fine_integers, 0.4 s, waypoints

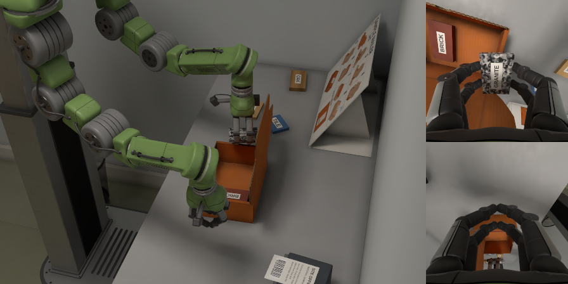R 524 -312 134, -2 26 -97, -100 -6 0, 0, tips 18 -6 146, 18 7 146, -18 7 146, -18 -6 146. L 515 39 123, 0 0 -100, -28 96 0, 49, tips 18 31 146, 18 -33 146, -18 -33 146, -18 32 146. Base. Camera 867 -1279 1253, -24 72 -65, 96 29 -4
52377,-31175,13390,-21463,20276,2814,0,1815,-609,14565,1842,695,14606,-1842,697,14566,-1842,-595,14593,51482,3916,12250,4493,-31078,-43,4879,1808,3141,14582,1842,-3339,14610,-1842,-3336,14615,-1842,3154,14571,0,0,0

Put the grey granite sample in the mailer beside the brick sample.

52374,-31200,13375,-21468,20223,2877,0,1814,-388,14424,1842,385,14428,-1842,368,14430,-1842,-192,14453,51595,-3381,8942,988,-31376,72,3467,1818,-398,13067,1842,1677,12097,-1842,1673,12108,-1842,-1687,12083,-8,-87,-5
